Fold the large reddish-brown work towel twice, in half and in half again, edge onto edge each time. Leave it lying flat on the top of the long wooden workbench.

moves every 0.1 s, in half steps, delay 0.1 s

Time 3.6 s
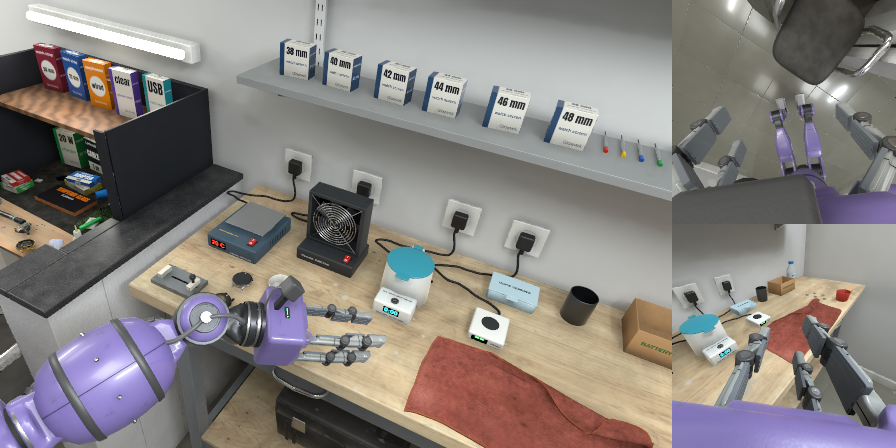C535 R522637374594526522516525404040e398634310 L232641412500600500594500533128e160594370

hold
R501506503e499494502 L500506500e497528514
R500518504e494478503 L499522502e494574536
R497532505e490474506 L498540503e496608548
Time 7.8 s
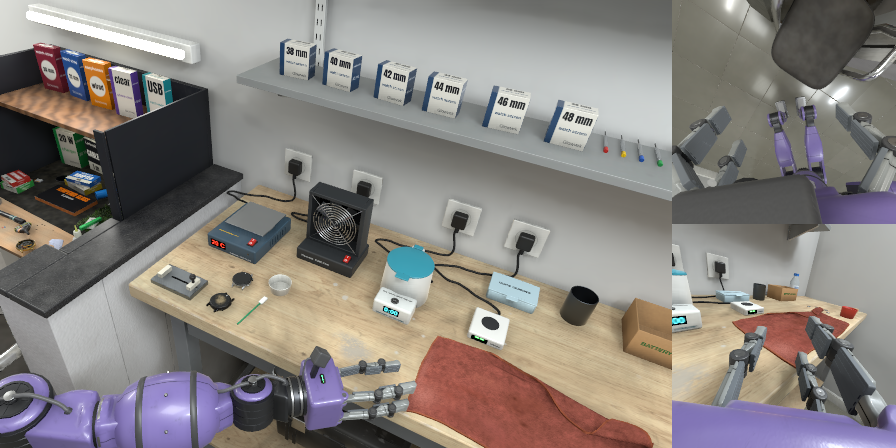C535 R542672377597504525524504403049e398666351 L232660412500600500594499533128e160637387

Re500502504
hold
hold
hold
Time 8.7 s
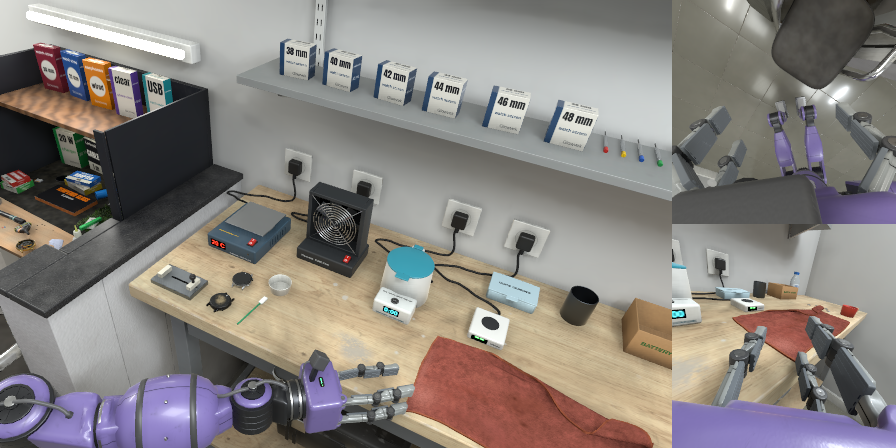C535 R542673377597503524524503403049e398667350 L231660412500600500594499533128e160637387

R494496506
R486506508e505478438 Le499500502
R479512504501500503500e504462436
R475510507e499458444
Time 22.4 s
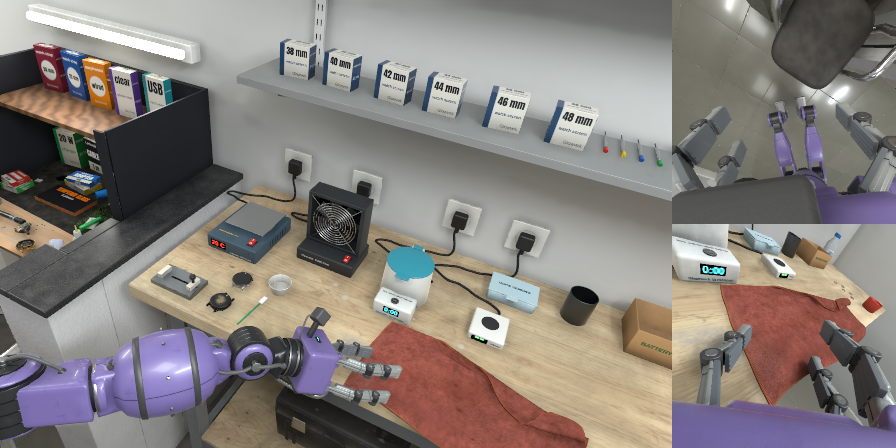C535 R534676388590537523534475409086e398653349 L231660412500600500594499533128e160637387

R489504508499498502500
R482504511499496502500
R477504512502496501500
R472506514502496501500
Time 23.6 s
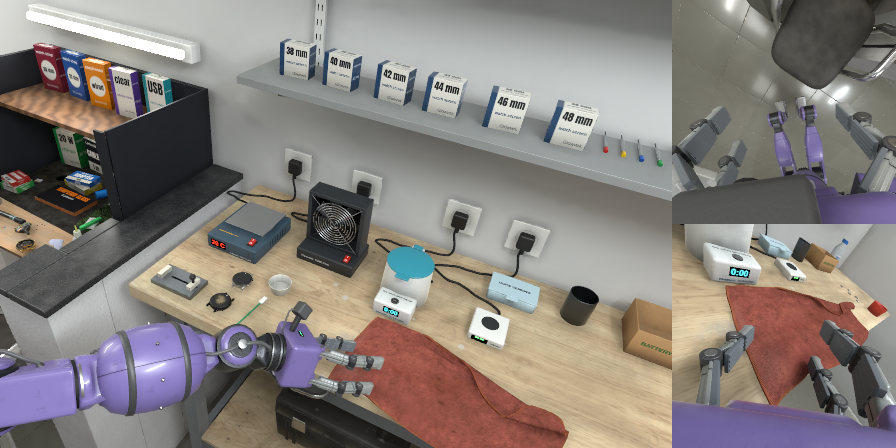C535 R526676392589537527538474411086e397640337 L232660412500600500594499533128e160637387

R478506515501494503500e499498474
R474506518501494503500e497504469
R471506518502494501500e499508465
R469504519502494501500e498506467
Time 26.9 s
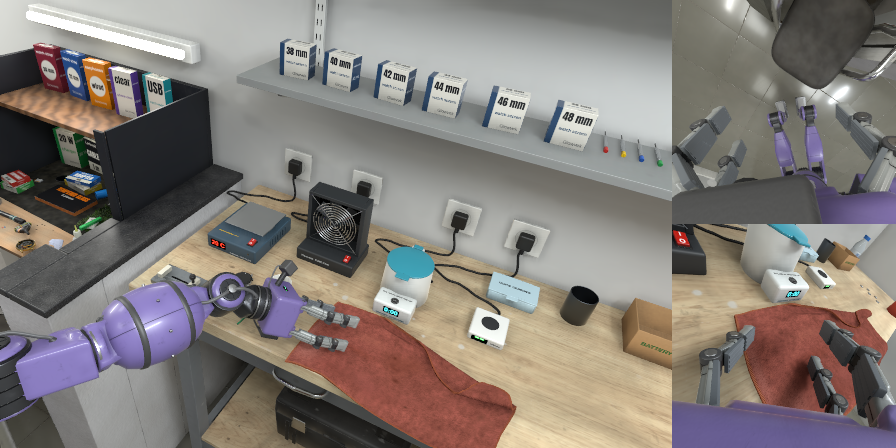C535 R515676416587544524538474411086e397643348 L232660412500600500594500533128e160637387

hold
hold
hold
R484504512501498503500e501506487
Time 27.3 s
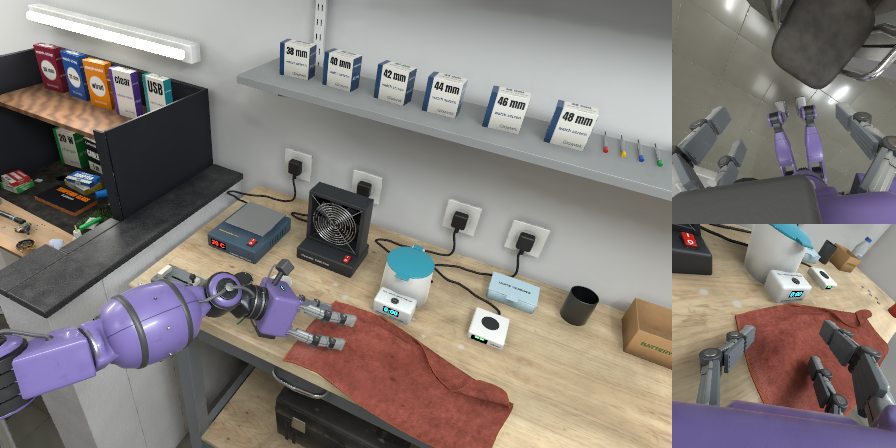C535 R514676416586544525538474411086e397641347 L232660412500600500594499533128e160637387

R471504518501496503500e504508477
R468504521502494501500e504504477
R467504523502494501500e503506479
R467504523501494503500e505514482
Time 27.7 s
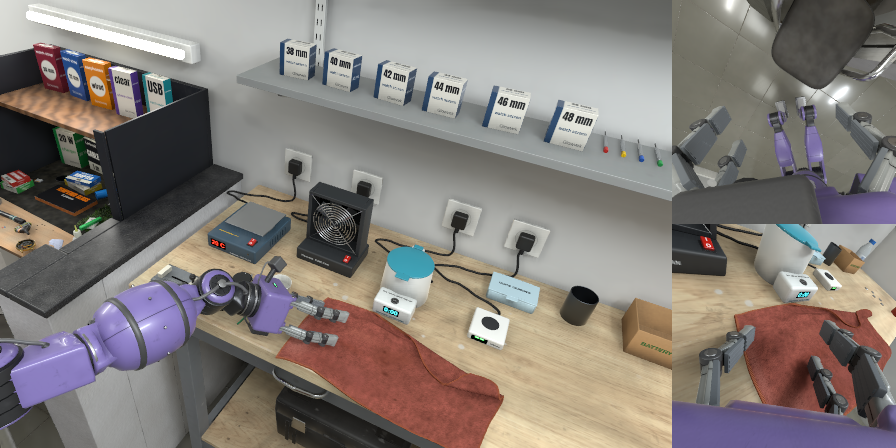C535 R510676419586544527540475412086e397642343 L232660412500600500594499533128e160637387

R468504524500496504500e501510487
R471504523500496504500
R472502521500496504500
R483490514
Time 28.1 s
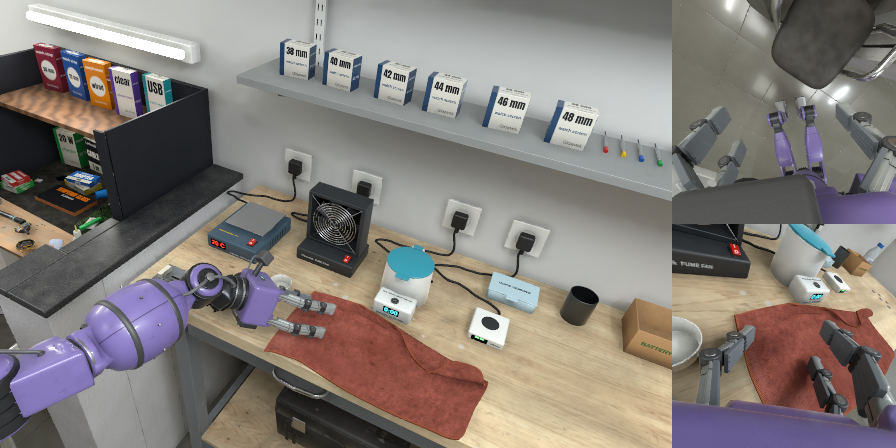C535 R503676423584545529544475414086e398643341 L232660412500600500594499533128e160637387

R495472502
R496448486499504502500e499494490
R492436477501510503500e500496488
R490450481507514504500e499496493
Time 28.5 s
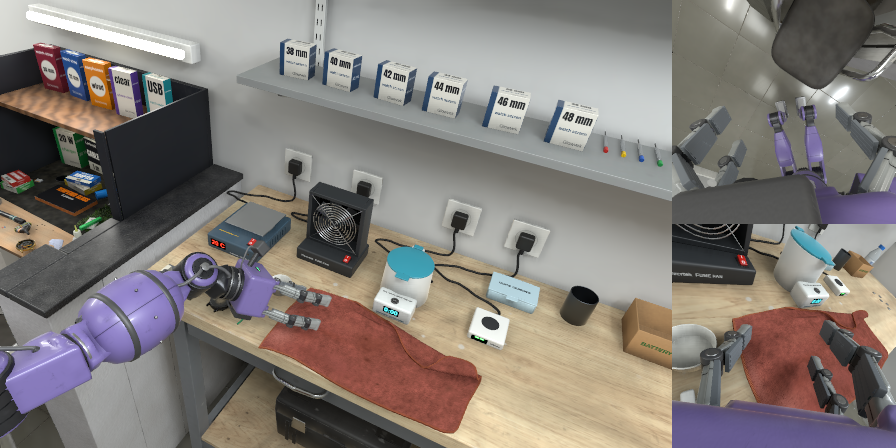C535 R500668423584547528543475413086e397641339 L232660412500600500594500533128e160637387

R492472489515518502497e500506496
R493488496521520500500e502516497
R493494496524522498496
R493494496526522499500
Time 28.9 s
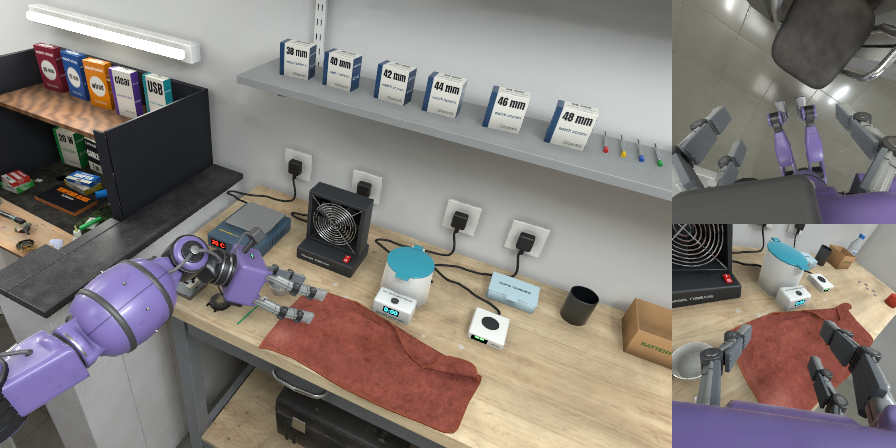C535 R499662421586546522532485407086e398643338 L232660412500600500594500533128e160637387

R492496498528522500500
R493496501528522500500
R495498497525522500496
R494498499525520500500
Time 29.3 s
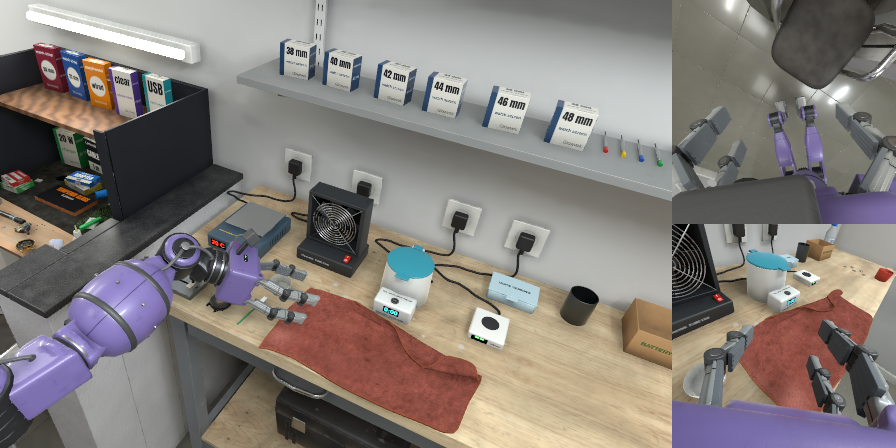C535 R497661420590541516516505401082e398646338 L232660412500600500594500533128e160637387

R494496499526520499500
R494496499526522499500
R494498499526522499497
R494498499526522499500
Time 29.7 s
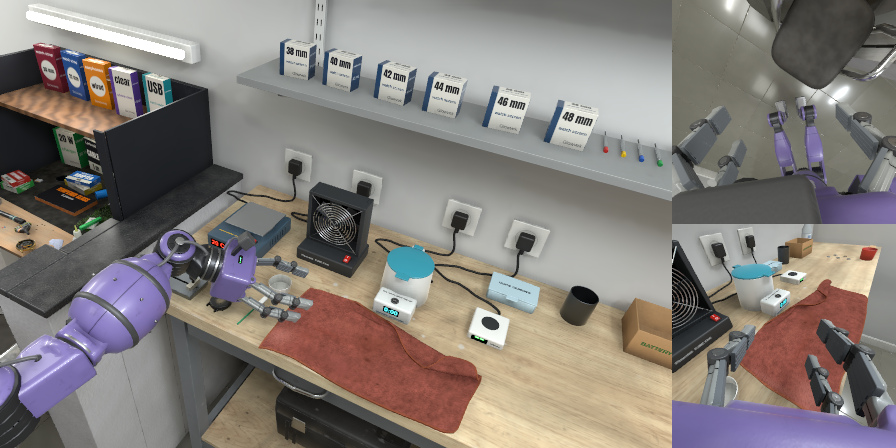C535 R495660420592538509498528404076e399649341 L232660412500600500594500533128e160637387

R494498499525522500500
R494498499525522500500
R494498499526522499497
R495498502526522499500
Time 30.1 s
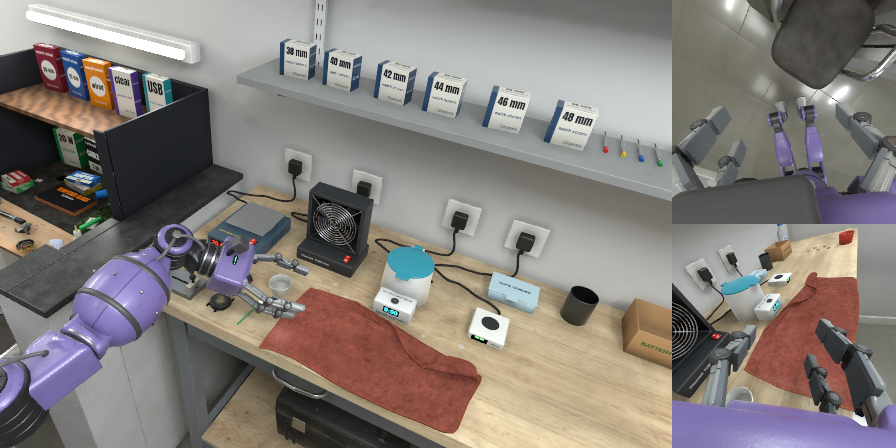C535 R494660419593537500482546413073e399652345 L232660412500600500594500533128e160637387

R494498503527522501500
R495498502527522501500
R495498502526522499497
R495498502526522499500
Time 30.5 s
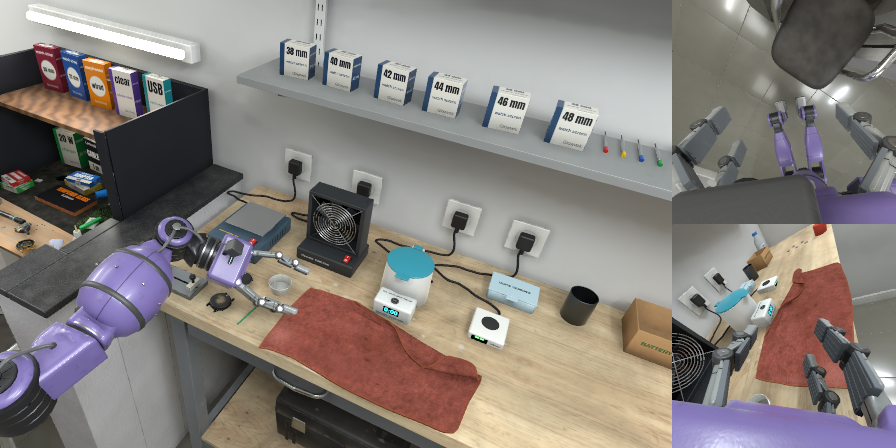C535 R493659420592538492469563429070e398653351 L232660412500600500594500533128e160637387

R495500504526522499500
R494500506526522499500
R494500503525522500497
R494498506525522500500
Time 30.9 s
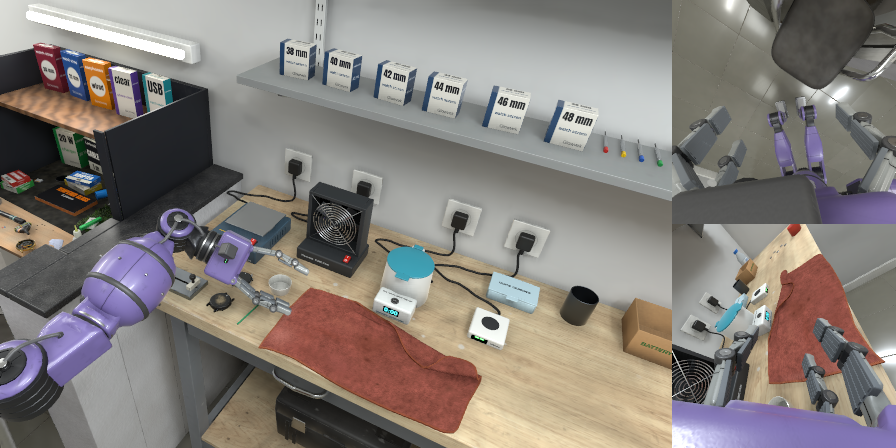C535 R492659420591539485459576450067e397654358 L232660412500600500594500533128e160637387

R494498506526522499500
R493500508526522499500
R494502506526522499497
R495500509526520499500
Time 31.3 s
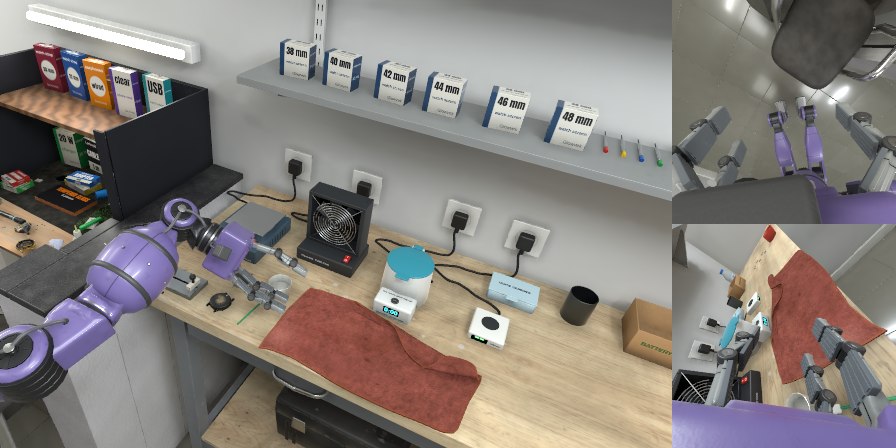C535 R490659422588543477453584474064e395654366 L232660412500600500594500533128e160637387

R494500510525520500500
R494500510525522500500
R494500510528522500497
R495500513528522500500
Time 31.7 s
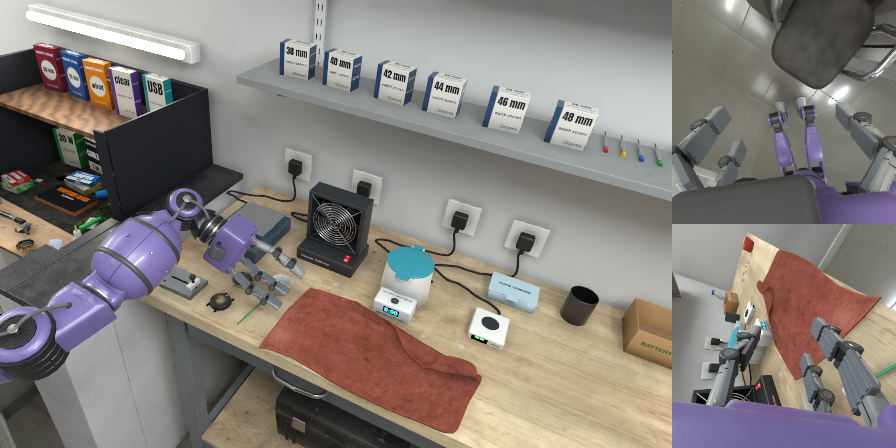C535 R489659424584547472451587500061e392652374 L232660412500600500594500533128e160637387

R496500511523520499500
R495500509514512499500
hold
R501500498
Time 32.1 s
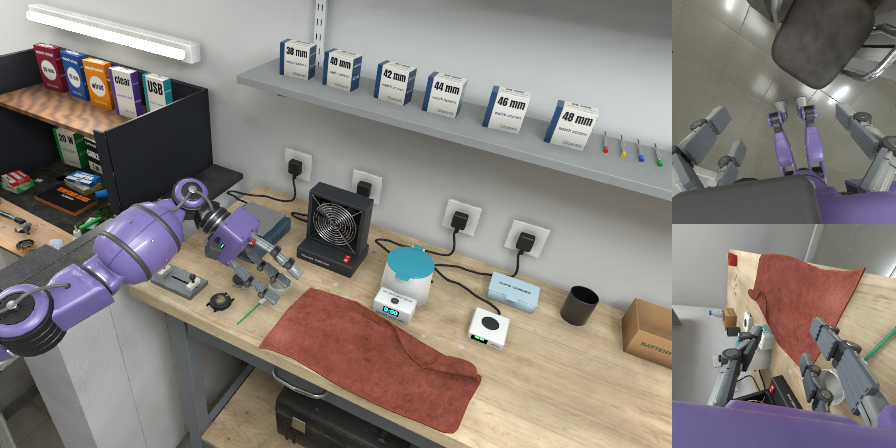C535 R488659426580551469452586518060e389649380 L232660412500600500594500533128e160637387

hold
R501502498
R508516491499504502500
R515532481501508503500
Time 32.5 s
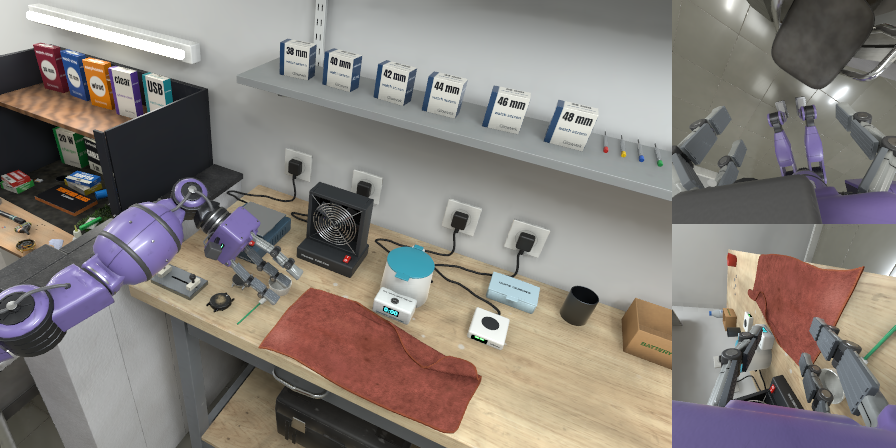C535 R488660425580551469452586518060e389650380 L232660412500600500594500533128e160637387

R515536481502508501500
R514532483502508501500
R509530489501508503500
R503524495499506502500
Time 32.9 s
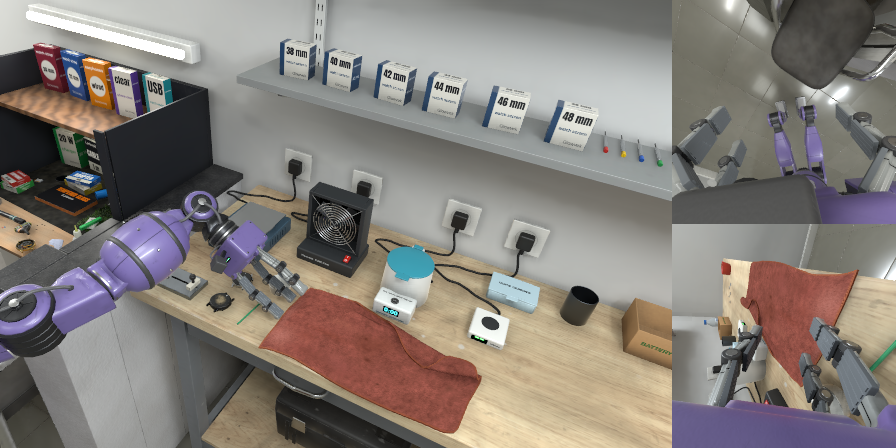C535 R492668421577552464452585522060e387651383 L232660412500600500594500533128e160637387

R501522498
R501520498
R498512499502500501500
R496504503
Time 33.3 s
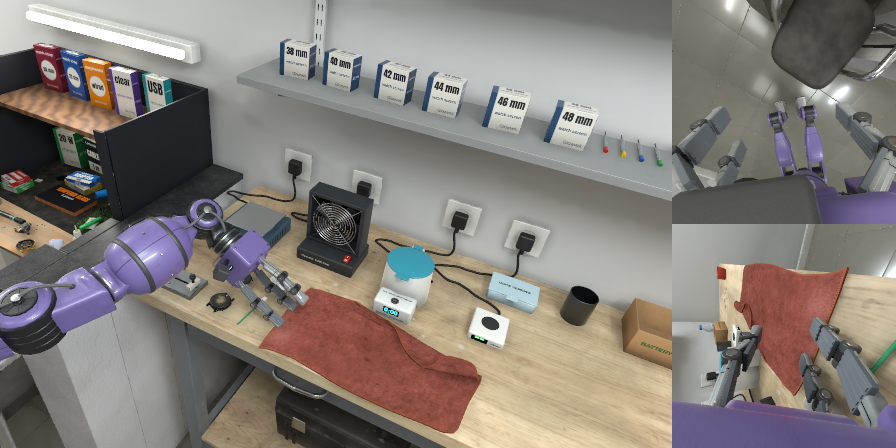C535 R492672421576553463453585523060e388652383 L232660412500600500594500533128e160637387

R490502506
R484500507
R489500503
R497502501
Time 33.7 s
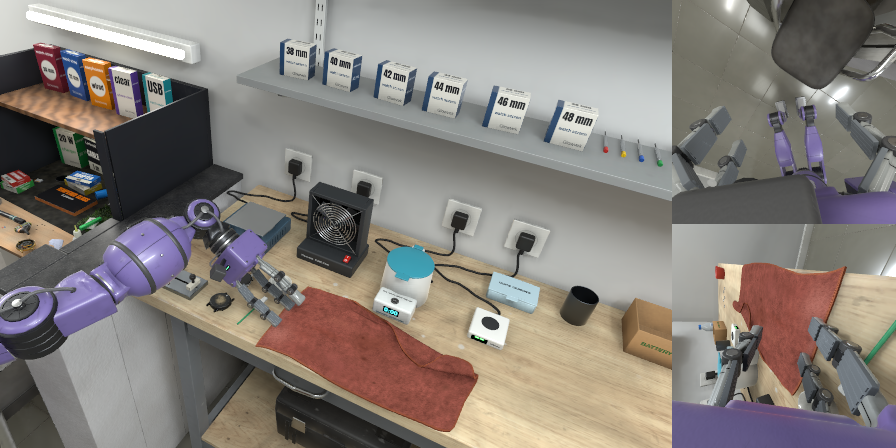C535 R490672422576553463452585523060e389653381 L232660412500600500594500533128e160637387

R509502496501498503500
R522502489503494504500
R534502485503490506500
R540504481502488508500
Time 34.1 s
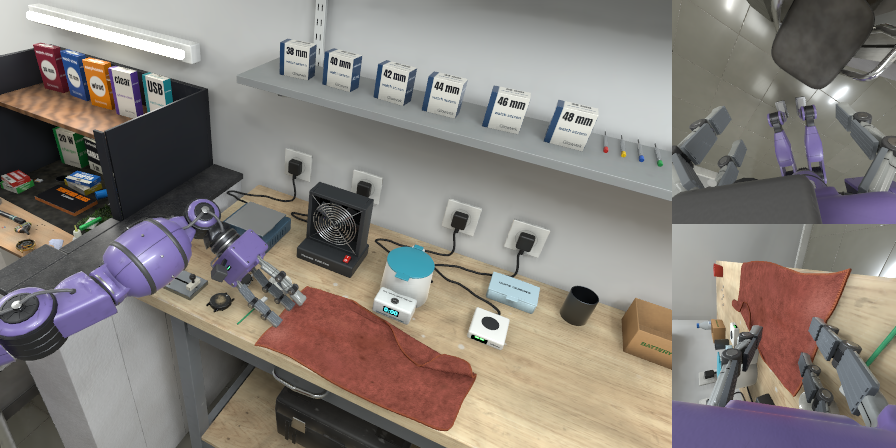C535 R492672421576555466450583523060e389652381 L232660412500600500594499533128e160637387

R539502483502486508500
R538504485503486506494
R531504490502490505500
R520502493501494503480e476482539
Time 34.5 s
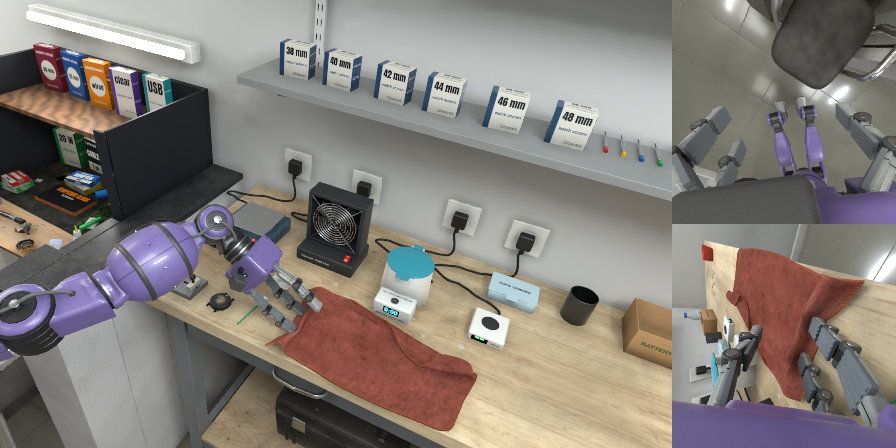C535 R500672417576560474443580520060e388651382 L232660412500600500594499533128e160637387

R508502498e495496509
R501504498500500500466e513510480
R497506501e519512467
R495508502500500500479e518512464
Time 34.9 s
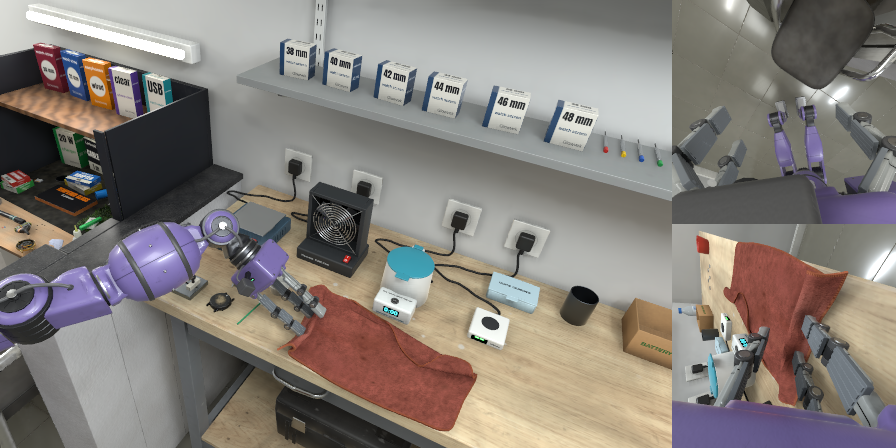C535 R502673416575562476441579519026e388650383 L232660412500600500594500533128e160636387

R492510502e515512469
R493514501500500500482e512512475
R495514502
R496514500
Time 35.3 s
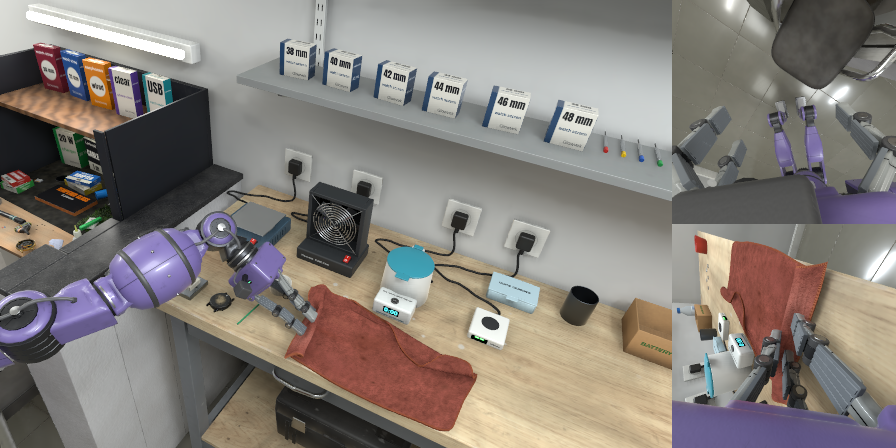C535 R500675417575561476441579518004e390652378 L232660412500600500594499533128e160637387

R497512501
R498510499
R499508502
R499502502499500497500
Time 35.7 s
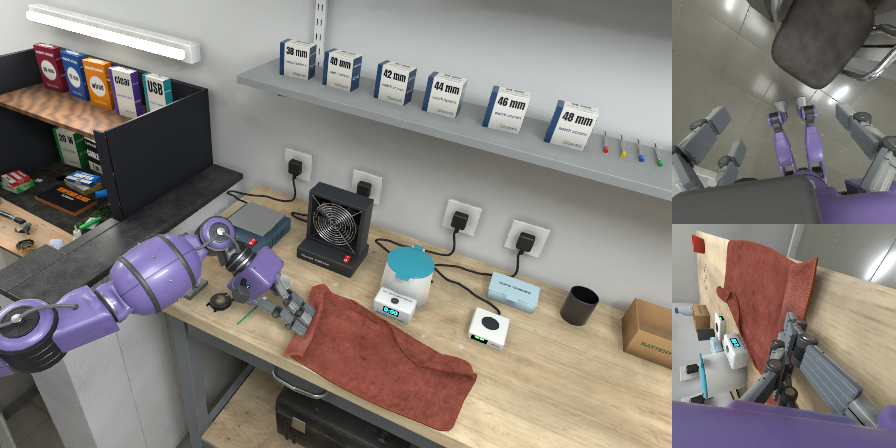C535 R499678417575561476441579518000e391654375 L232660412500600500594500533128e160637387

R497482501496500486500
R496460500493500475500
R492454502491500472500
R487458507490500469500
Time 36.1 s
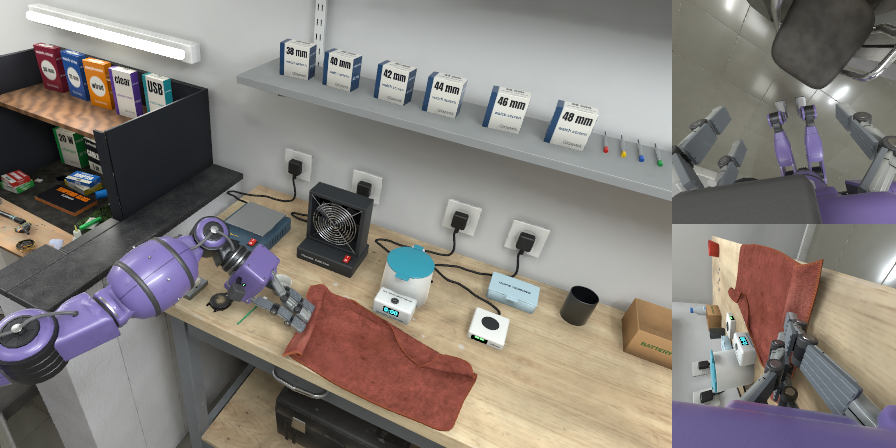C535 R499674417581553475450585516000e393655370 L232660412500600500594500533128e160637387

R478464511490500469500
R468468516489500471500
R456470521492502477500
R446470527495504484500
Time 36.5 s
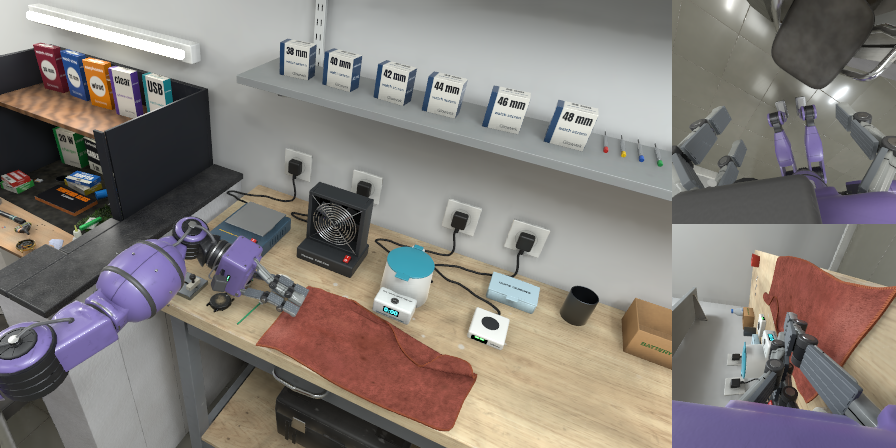C535 R493665420591528471473596508000e395655364 L232660412500600500594500533128e160637388

R438470534495508488500
R430474539496508491500
R427478540498508495500
R429482536499508497500
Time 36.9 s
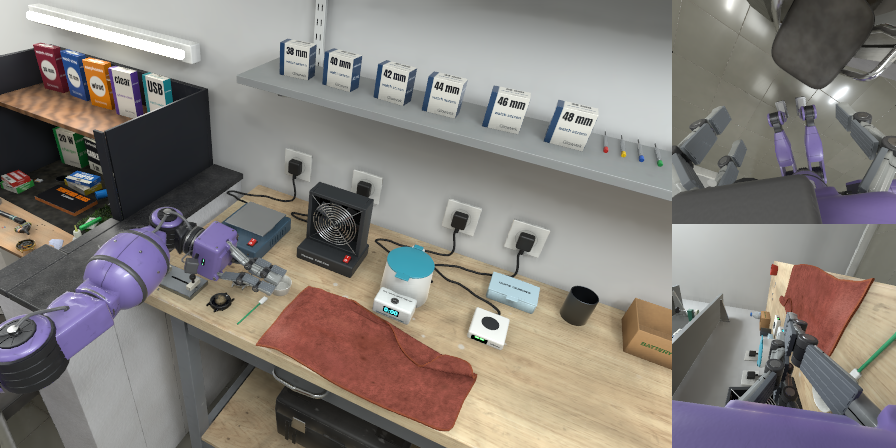C535 R478659428592519466482598506000e394652370 L232660412500600500594500533128e160637388

R429484536498508499500
R432488535498508499500
R458494522500506500500
hold
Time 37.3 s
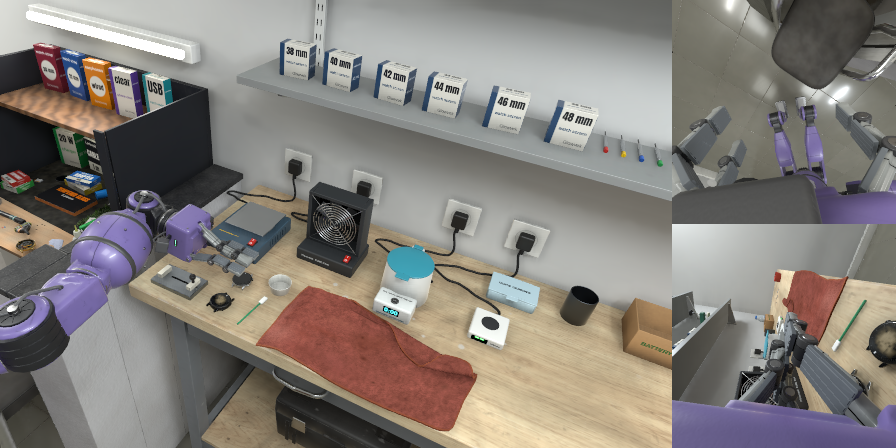C535 R463655435591517462485599506000e390650377 L232660412500600500594500533128e160637388

hold
hold
hold
hold
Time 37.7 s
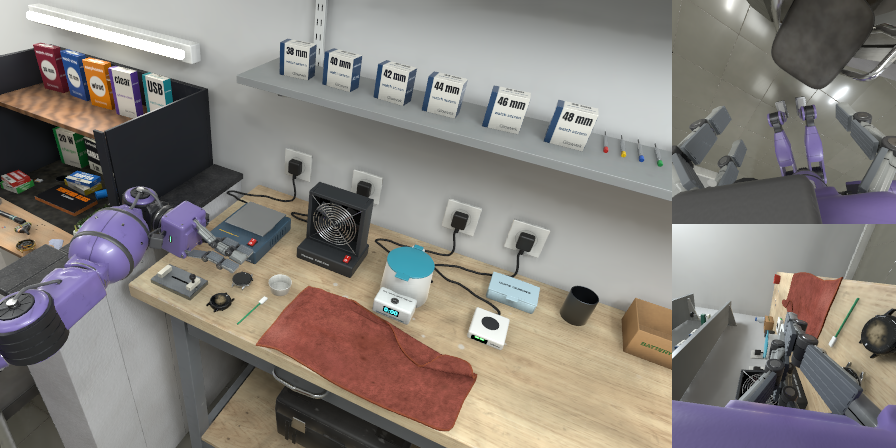C535 R463656435590517461484599507000e390650377 L232660412500600500594500533128e160637388

R500500500
hold
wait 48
R526500487504502509518
R554502473508502518536
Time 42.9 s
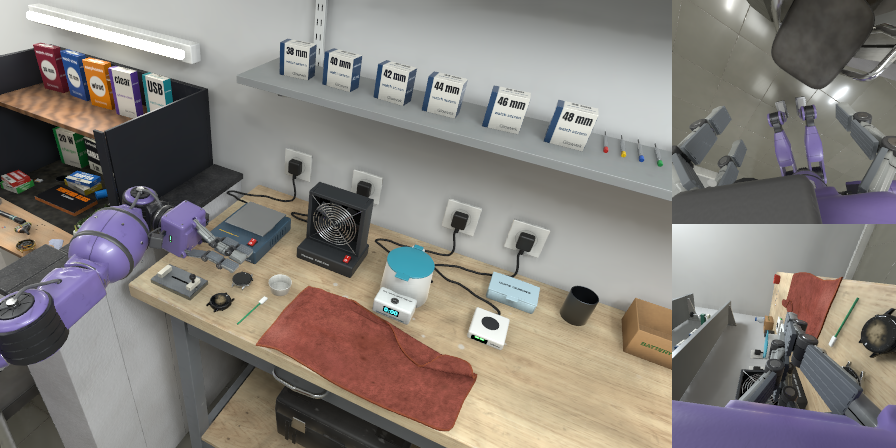C535 R465655434590520460481598508000e390650377 L232660412500600500594499533128e160637388

R561504468509502521500
R554504473510500519540
R548506476510500519540
R545510477508500518540
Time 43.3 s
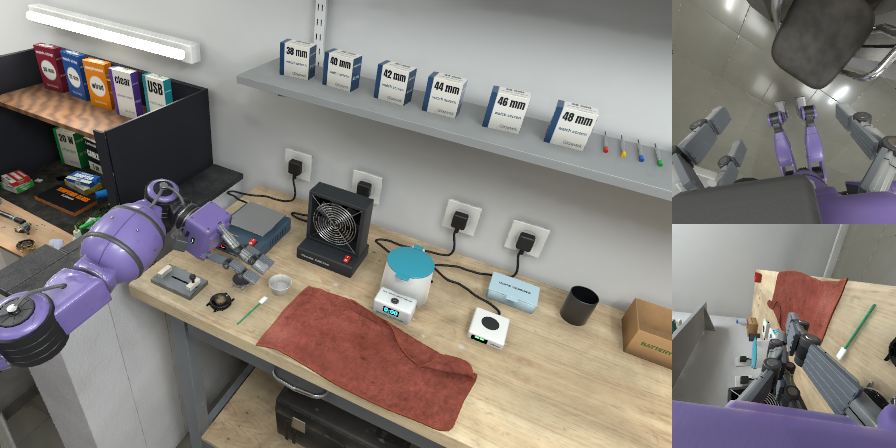C535 R476656429585535461468594514003e391650376 L232660412500600500594499533128e160637387

R541518480507500513540
R540526481506500510528
R538534485506502510500
R533538486504502509500
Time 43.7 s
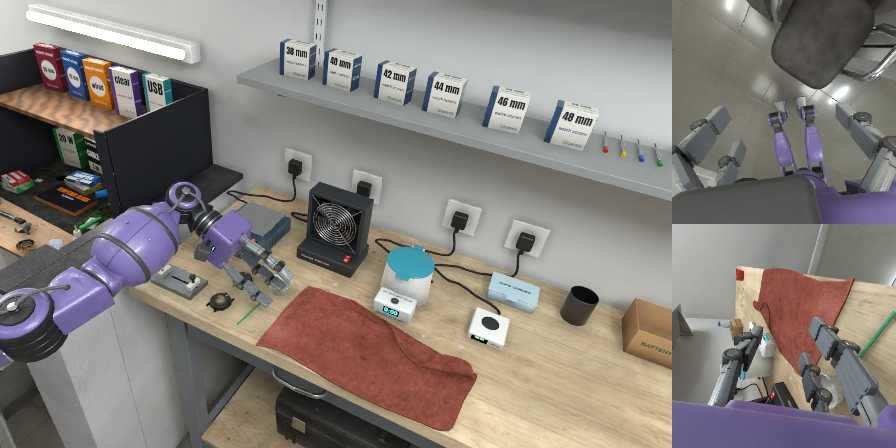C535 R487662423580547462457588520059e389650380 L232660412500600500594499533128e160637387

R518524492502500505500
R505508498e501512503
Re501520503
hold
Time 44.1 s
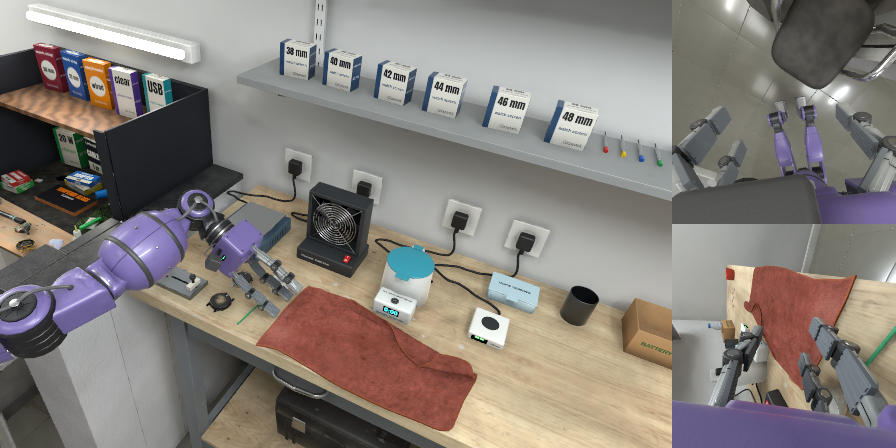C535 R489665422578550463455587521059e389652381 L232660412500600500594499533128e160637387

Re500518504
Re499522506
Re498522508
hold
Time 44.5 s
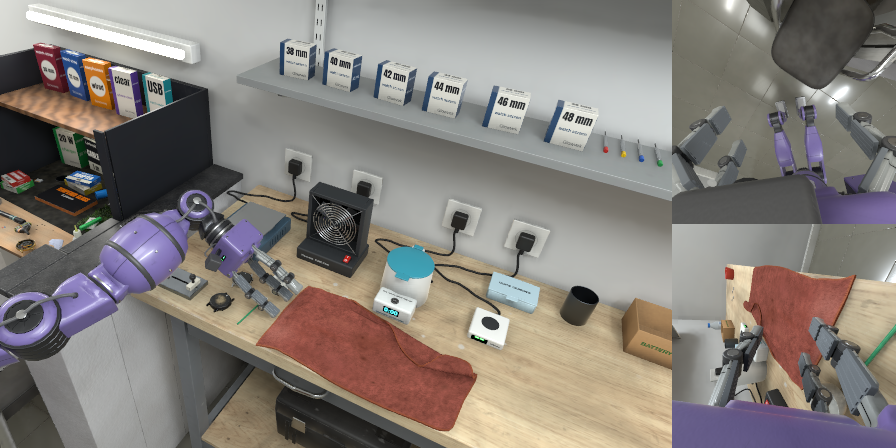C535 R489665422578550463455587521059e388656382 L232660412500600500594500533128e160637387

Re497520510
R501504498500500500503
R505520498503500504500
R509528496503502506500
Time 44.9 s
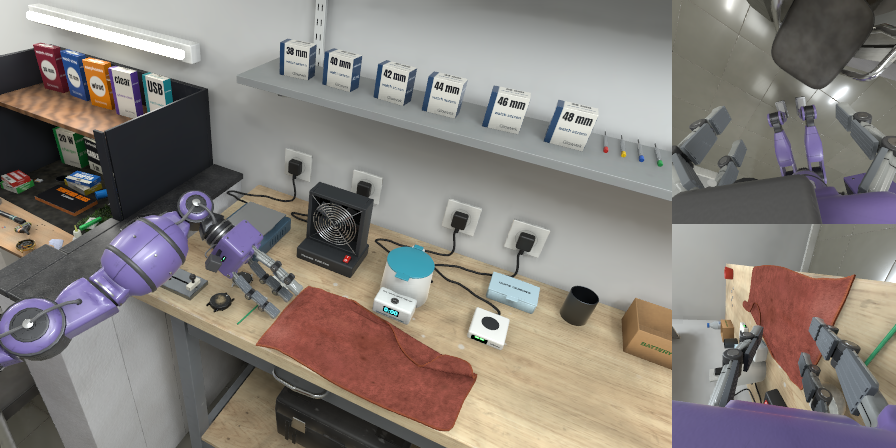C535 R489667422578551463454586522059e388659384 L232660412500600500594500533128e160637387

R505530498
R503522499502498501500
R510512494501496503500
R523504488502494505500
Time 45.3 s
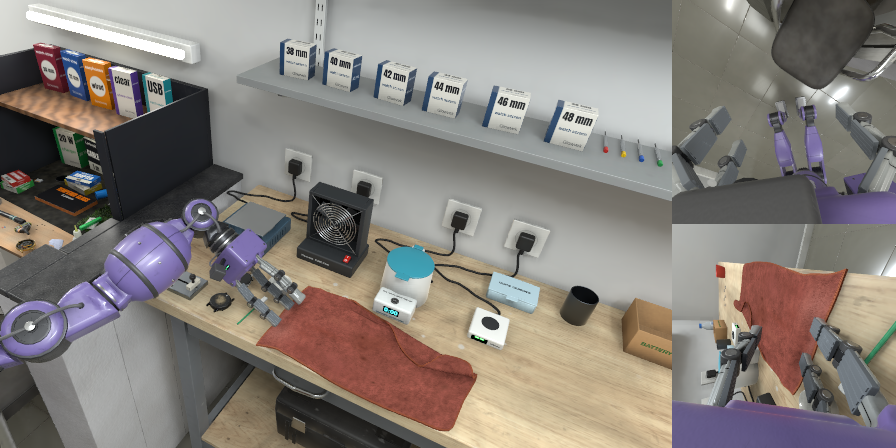C535 R491672421577553464451585522061e388660384 L232660412500600500594500533128e160637387

R533502486503490506500
R539504483504488509500
R542502482502488508500
R536502486503488506500
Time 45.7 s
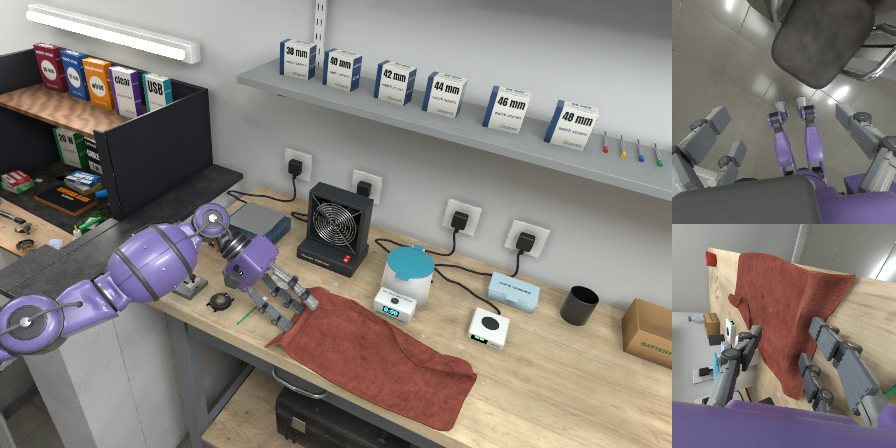C535 R499672418576559472444581520061e387654385 L232660412500600500594499533128e160637387

R525504489503490504500e489466512
R517502491501494503500e490476510
R507502495e494488506
Re498500499
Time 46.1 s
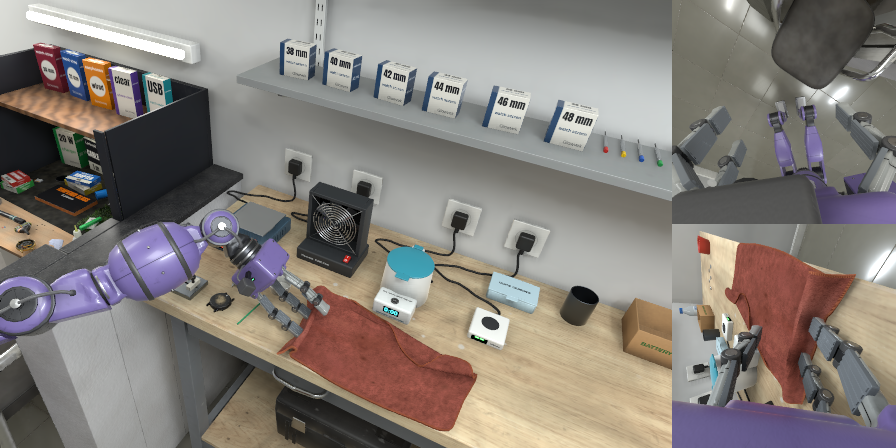C535 R502672416575562477441579518061e385648387 L232660412500600500594499533128e160637387

R503502499
hold
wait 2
R501502498500500500493
R500502500500500500485
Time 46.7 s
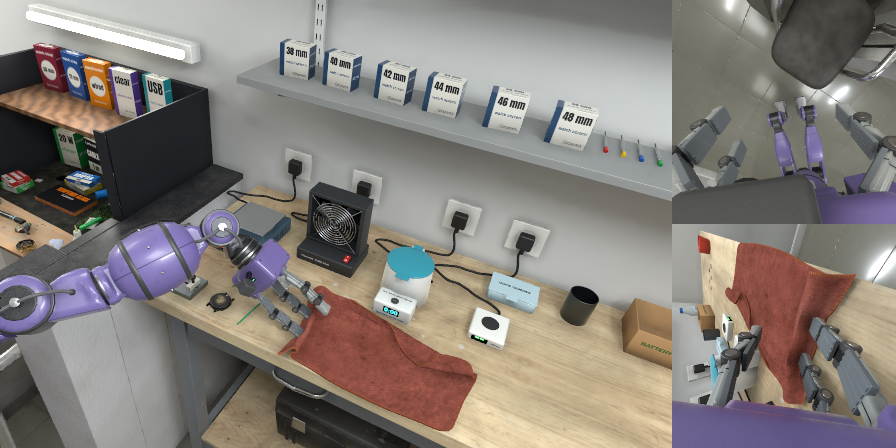C535 R502672416575561477441579518061e385648387 L232660412500600500594499533128e160637387

R498508503
R495512504500502500477e512520482 Le499500502
R496510503e513522477
R496506503500500500493e511516481
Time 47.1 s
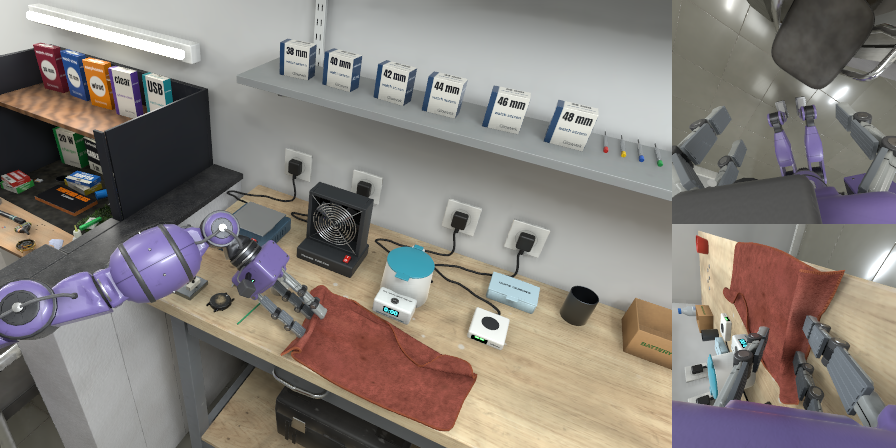C535 R502674417575562476441579519038e387652384 L232660412500600500594499533128e160637387

R496508500e509512484
R497506501500498500491
R498508499
R499506502500500500491
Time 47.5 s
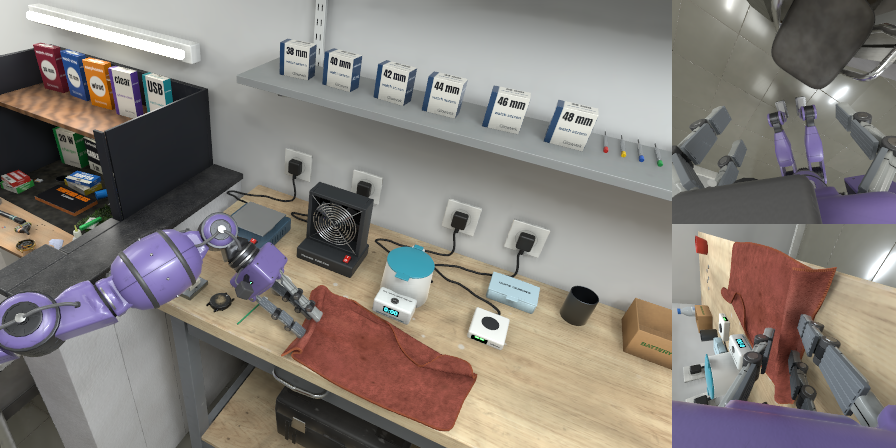C535 R501675417575561477441579518022e389655380 L232660412500600500594500533128e161637388

R498508499
R497506501500500500493
R498508499
R500508500
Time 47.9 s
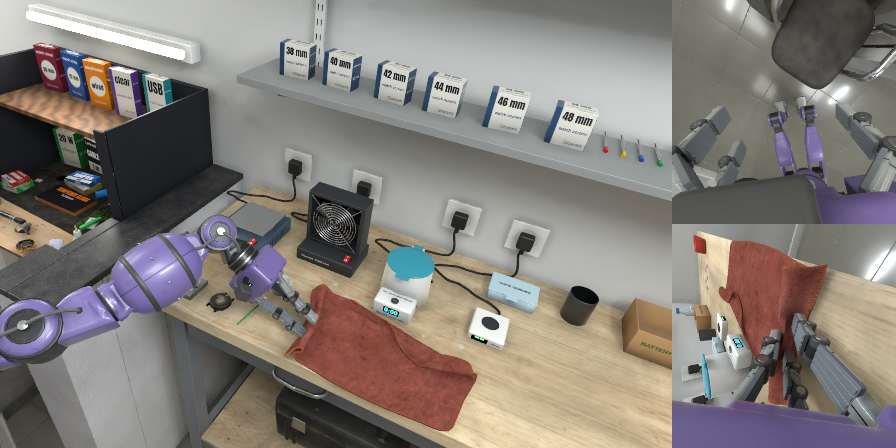C535 R501677417575561476442579518004e390657379 L232660412500600500594500533128e161637388

R500508500500500500495
R497508501
hold
R498502499
